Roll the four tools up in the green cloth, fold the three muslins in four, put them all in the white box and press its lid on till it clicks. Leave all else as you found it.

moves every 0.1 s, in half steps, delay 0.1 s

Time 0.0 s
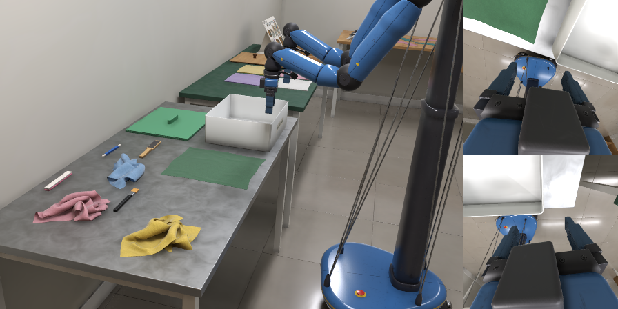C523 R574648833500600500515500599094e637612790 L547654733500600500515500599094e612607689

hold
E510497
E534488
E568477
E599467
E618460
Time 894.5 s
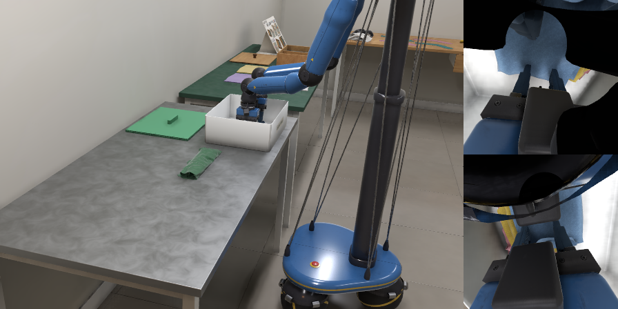C523 R535695799492596474405500530049e617617816 L527702781500600500595500470040e585616733

L500504500
hold
hold
hold
R503502506
R504506511 L500502500
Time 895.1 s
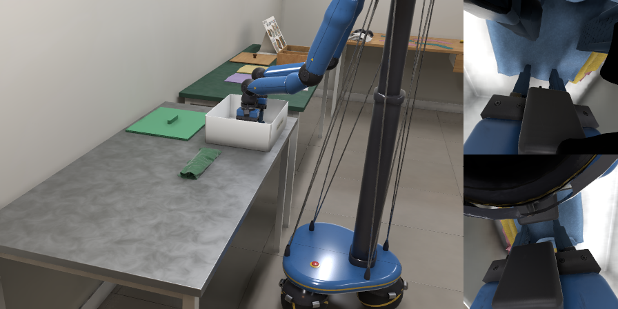C523 R535695799491596474405500530049e617617816 L527703781500600500595501470040e585616733

R507508515502500498500
R507508517504500497500
R507506517506500499500
R507506517508500499500
R507504517510500496500
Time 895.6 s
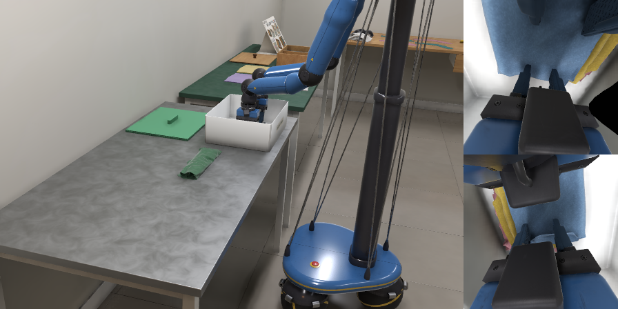C523 R536697803493597476405500530049e617618817 L527703781500600500595500470040e585616733

R507504519511500496500
R507502519513500496500
R509502519513500496500
R508502521515500495500
R508504523515500495500
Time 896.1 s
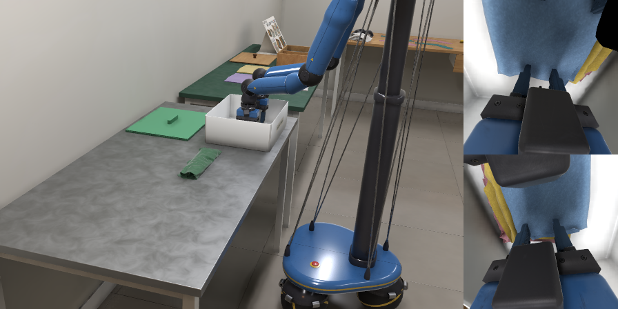C523 R538698808496599487405500530049e618618817 L527703781500600500595500470040e585616733

R505502519513500496500
R505500515511500496500
R503500508
hold
hold
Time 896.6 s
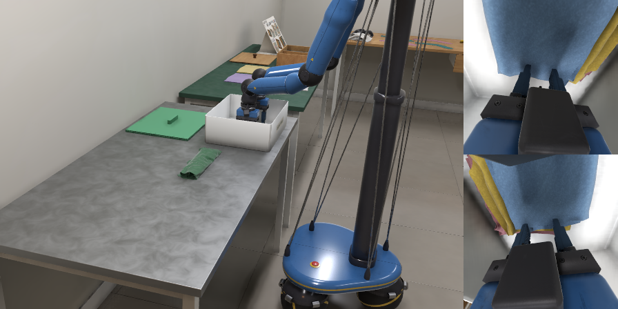C523 R540698812500600498405500530049e617617816 L527703781500600500595500470040e585616733

hold
R500492502502500500500 L500500498
R501486504 L500498498
R501482504502500500500 L500496500498500498500
R501478504 L500492500
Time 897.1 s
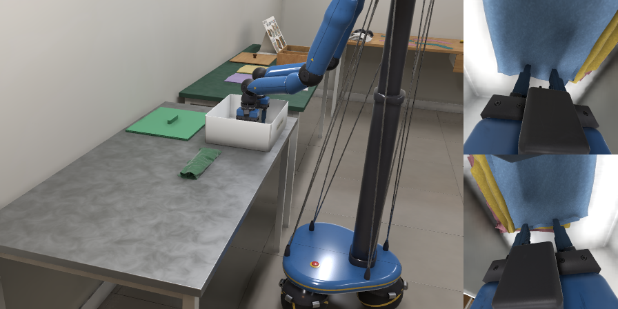C523 R540696813500600499405500530049e618618816 L527702781500600500595500470040e585616733

R500476500 L500486500
R500476498 L500480500
R499474496 L500472500
R499474496 L500464500
R499474496 L500460500
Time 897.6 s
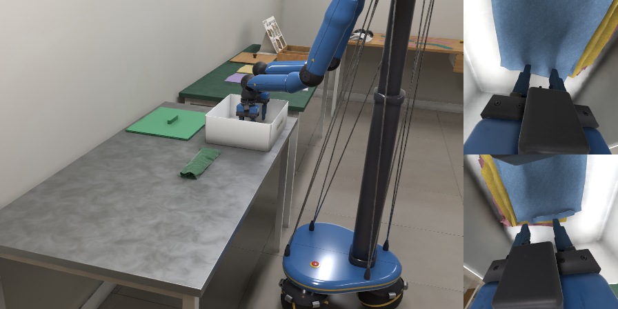C523 R540690813500600500405500530049e619618816 L527697781500600499595500470040e586616732

R499472496 L500460500
R499470496502500502500 L504456497500500502500
R499466494503500506500 L506450497503500506500
R498464490503500508500 L507448495503500508500
R496464490504500510500 L509448492502500510500
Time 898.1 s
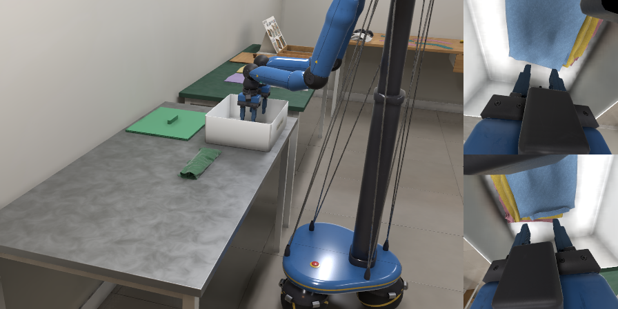C523 R540681811497600501405497530049e621618816 L527684780497600501595503470040e590617729

R497472492501500508500 L507458495501500508500
R499482496501500506500 L506472497501500506500
R500492498 L502486498
L500496500500500500500
hold
